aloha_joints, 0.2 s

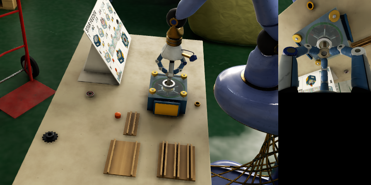R joints -31 21 -23 127 15 34 -46, 412 67 135, 1 0 -100, 72 69 0, 27, tips 0 -23 132, 18 11 132, -19 10 132. Torso joints 591. Base. Camera 187 1270 980, 22 -76 -61, -95 -31 4
[-0.546, 0.370, -0.404, 2.213, 0.255, 0.596, -0.809, 0.19, 0.000, -0.023, 0.132, 0.018, 0.011, 0.132, -0.019, 0.010, 0.132, 0.591, 0.000, 0.000, 0.000]

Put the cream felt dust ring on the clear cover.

[-0.538, 0.385, -0.394, 2.216, 0.267, 0.578, -0.818, 0.09, 0.000, -0.019, 0.130, 0.014, 0.008, 0.130, -0.013, 0.007, 0.129, 0.591, 0.000, 0.000, 0.000]
